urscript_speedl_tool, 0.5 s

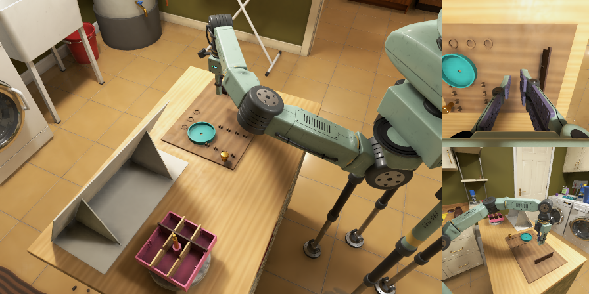R 3 760 931, 0 100 0, 46 0 89, 18. Base. Camera 861, 0 76 65, 100 0 0

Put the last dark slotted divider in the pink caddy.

speedl(in_tool([0.064, 0.139, 0.026, 0.00, 0.00, 0.00]), a=5)
rq_move(217)
set_base([0.000, 0.000, 0.000])
